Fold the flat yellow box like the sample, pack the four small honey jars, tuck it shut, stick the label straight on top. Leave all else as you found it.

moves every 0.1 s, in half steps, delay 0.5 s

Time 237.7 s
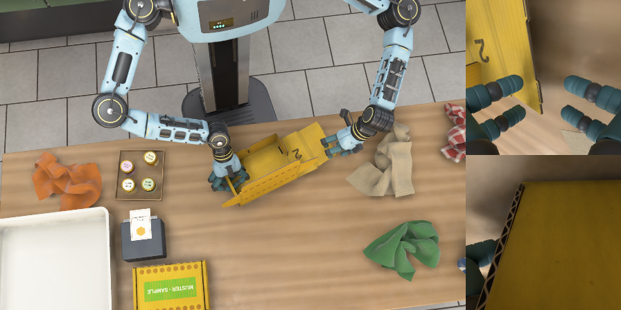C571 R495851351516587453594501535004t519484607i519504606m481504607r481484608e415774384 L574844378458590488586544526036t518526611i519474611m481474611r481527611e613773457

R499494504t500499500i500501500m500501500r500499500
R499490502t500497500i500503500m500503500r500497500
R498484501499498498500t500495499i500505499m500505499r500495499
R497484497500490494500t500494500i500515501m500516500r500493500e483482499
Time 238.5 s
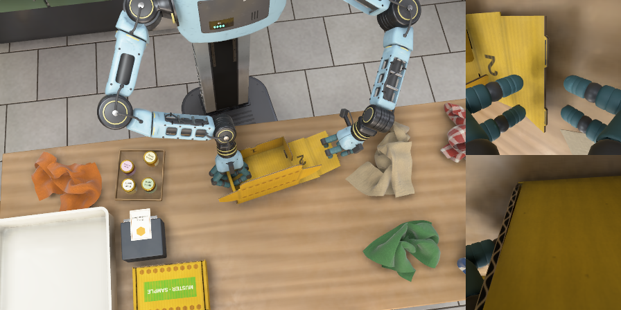C571 R495850353511586451597501523011t519480609i519507606m481508608r481481608e417776384 L574844378458590488586544526036t518526611i519474611m481474611r481527611e613773457

R500498500499498498500
hold
hold
R495500504500494500500t500501500i500499500m500499500r500501500 L465480510494494514500
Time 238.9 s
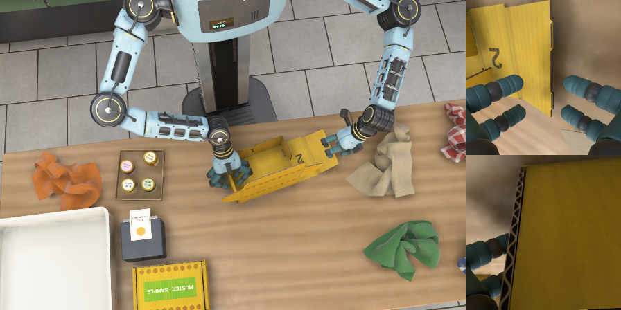C571 R495848352519586453595496531027t519477609i519520608m481521609r481478609e413773384 L574844378458590488586544526036t518526611i519474611m481474611r481527611e613773457

R492502502499490502500 L432464516489488528500
R492508502499490502500m500499500 L401464502488488537500
R495516504t500505500i500495500m500495500r500505500 L385474483488492537500
R497520503500496500500m500495500 L383486469490498530500e478530467
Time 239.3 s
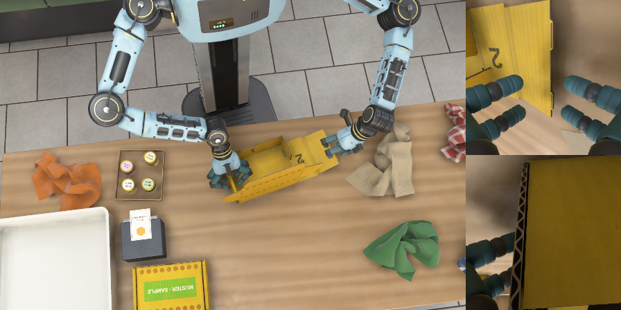C571 R495848352520586453595495532025t519479609i519520609m481522609r481479609e413773384 L574844378458590488586544526036t518526611i519474611m481474611r481527611e613773456

R498522501t500505500i500495500m500495500r500505500 L392492465492500521500
Rt500505500i500495500m500495500r500505500 L405496467496500514500
R498520499t500505500i500495500m500495500r500505500 L416498470
R498518499t500505500i500495500m500495500r500505500 L423500472
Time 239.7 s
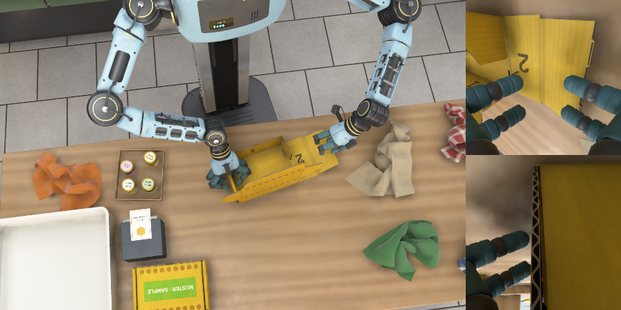C571 R494849352522586454593496536022t519481609i519519609m481520609r481481609e412773385 L561839378445581480576558527036t518526611i519474611m481474611r481527611e613774459

Ri500498500m500495500r500505500 L425500472
Rt500499500i500501500m500495500r500499500 L426502474
Rt500502498i500497498m500497498r500503498 L430502474
Rt500507495i500491493m500492493r500509493 L449500482
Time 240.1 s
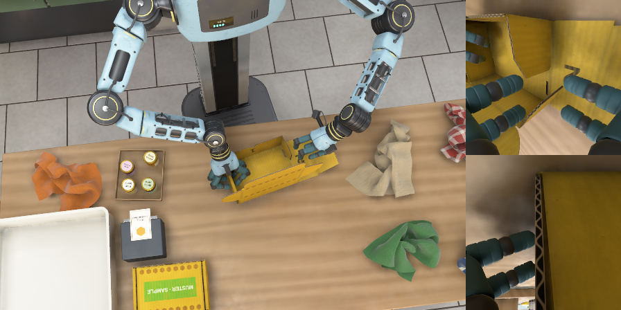C571 R494850352522587456593496537009t519488609i519513609m481514609r481487609e412773384 L545838373438575478570566526036t518526611i519474611m481474611r481527611e609778453

Rt500510492i500486489m500487488r500515489 L476498490
Rt500510492i500486489m500486488r500515488 L526494509
L568492526e535478540
L600490537499500498500
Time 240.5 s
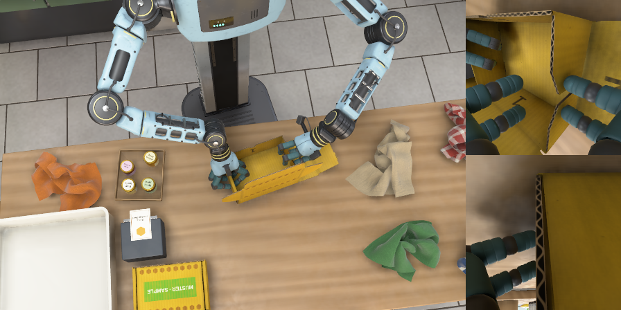C571 R494850353521588457593496537007t519488609i519512609m481510610r481488609e412773384 L533839368437574478570567526036t518526611i519474611m481474611r481527611e604781446

L612492542501500496500
L615494544503500489500
L615498544507500481500
L614502542511500472500
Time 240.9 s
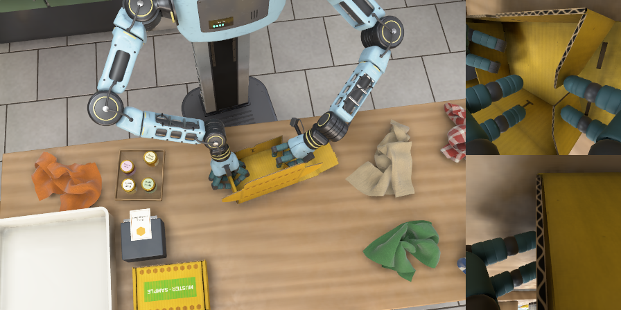C571 R494850352521588457593496537003t519490608i519510608m481510609r481490608e412773384 L534838369437574477570567526036t518526611i519474611m481474611r481527611e605781447

L612510540513500467500
L595534535514502469500
L572554527512500476500
L544550516508500483500
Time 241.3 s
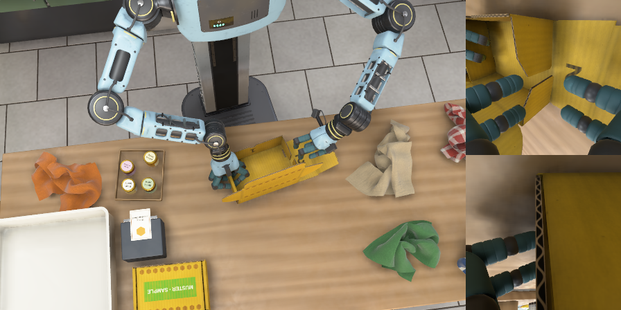C571 R494850352521588457593496537003t519490608i519510608m481510609r481490608e412773384 L553837375441578478573563526036t518526611i519474611m481474611r481527611e612775457

L521530508504500491500
hold
hold
L500502500
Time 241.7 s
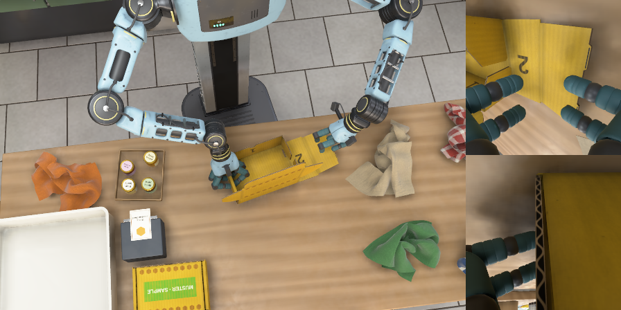C571 R494850352521588457593496537003t519490608i519510608m481510609r481490608e412773384 L569841381454587483582549530036t518526611i519474611m481474611r481527611e614772461

hold
L498502499501500502500
L493514498496500509500
L484526494494500516500
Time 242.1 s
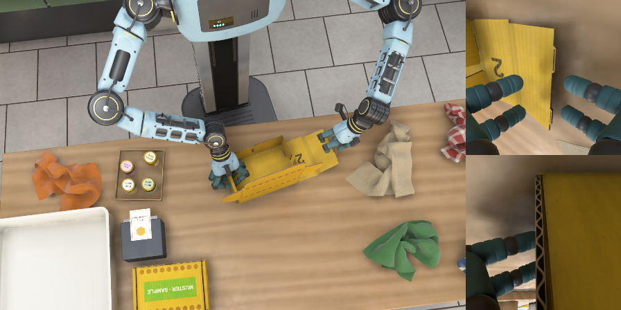C571 R494850352521588457593496537003t519490608i519510608m481510609r481490608e412773384 L572845382457589485584545531036t518526611i519474611m481474611r481527611e614772461

L463526488e490516488
L449514482497500505500e489512476
L449488482499500496500
L458462485502500493500
L463446488504500491500
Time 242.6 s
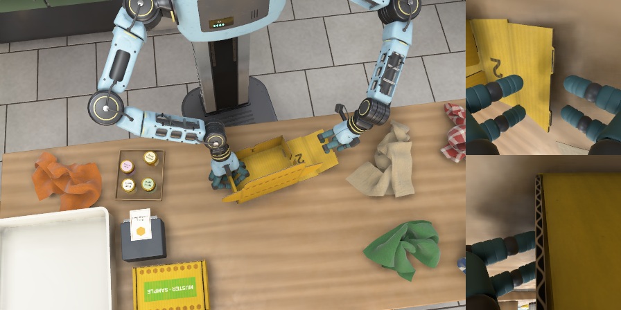C571 R494850352521588457593496537003t519490608i519510608m481510609r481490608e412773384 L571847382454587484582549530036t518526611i519474611m481474611r481527611e614774461

L461440486
L444442479500500500500
L426446474496500509500
L414442469493500521500
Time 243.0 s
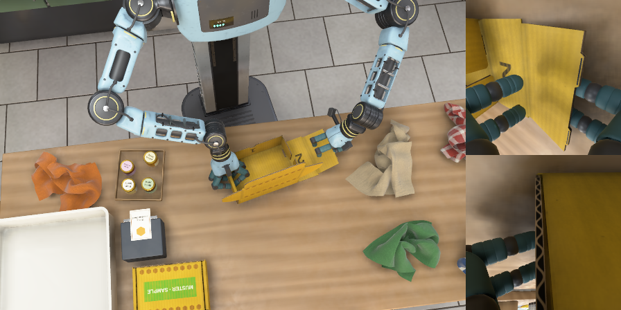C571 R494850352521588457593496537003t519490608i519510608m481510609r481490608e412773384 L564847380453587483581550529036t518526611i519474611m481474611r481527611e612775458

L409440468491500528500
L409440466488500531500
L411450467488500531500
L423464470489500528500e484514480
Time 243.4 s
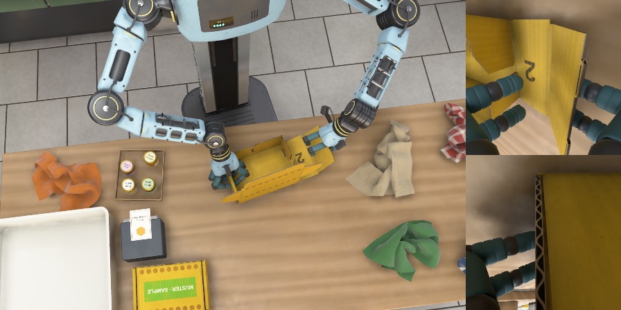C571 R494850352521588457593496537003t519490608i519510608m481510609r481490608e412773384 L556838377454587483582549530036t518526611i519474611m481474611r481527611e612773454

L439476478492500523500
L463488486494500516500t500501501
L479496493
hold
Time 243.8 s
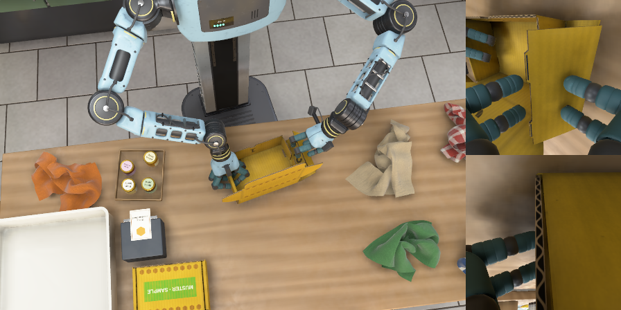C571 R494850352521588457593496537003t519490608i519510608m481510609r481490608e412773384 L542828372442578479574562527036t518526610i519474611m481474611r481526611e609775450

L496500499
hold
hold
hold
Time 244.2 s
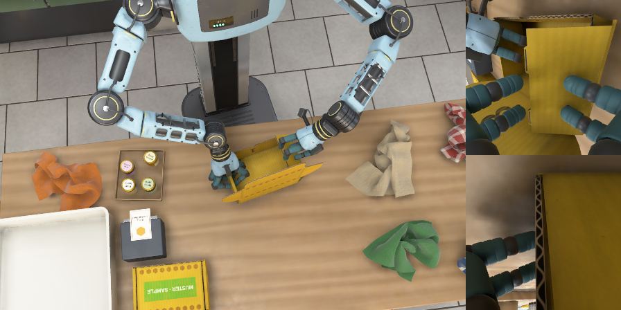C571 R494850352521588457593496537003t519490608i519510608m481510609r481490608e412773384 L534825369434571476567570524036t518526611i519474611m481474611r481526611e607777448

hold
L539502514t501501501
L581502528500502500500
L621502542
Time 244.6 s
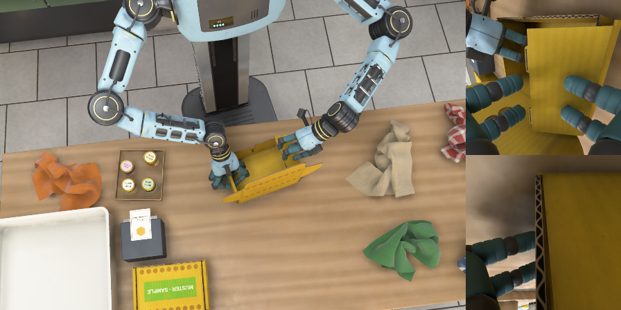C571 R494850352521588457593496537003t519490608i519510608m481510609r481490608e412773384 L534825369434571476567571524036t518526611i519474611m481474611r481526611e607777448

L642506550
L651508552
L646516551t500499499
L625538545e517478551
